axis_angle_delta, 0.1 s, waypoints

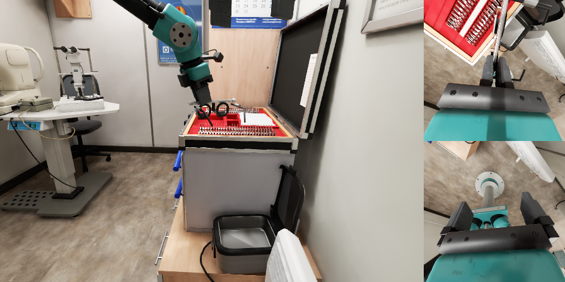R 550 -191 1193, 0 0 -100, 0 -100 0, 94. L 725 92 1023, 33 -9 -94, -26 -97 0, 9. Camera 268 -407 1127, 67 67 -33, 71 -70 1

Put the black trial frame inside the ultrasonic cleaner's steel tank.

right position: 0.0 0.0 0.0
left position: -3.2 -4.3 -0.5; rotation: 0.00 0.00 -1.00 12.5; gripper: 0.0
